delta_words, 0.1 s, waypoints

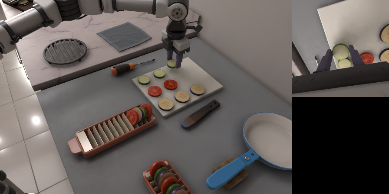R 128 535 684, 7 100 5, 53 1 -85, 45. Base. Camera 593, 2 74 67, 100 -3 0

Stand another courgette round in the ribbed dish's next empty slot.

R left 31 up 12 near 28 tipright 1 close 1 B500500500
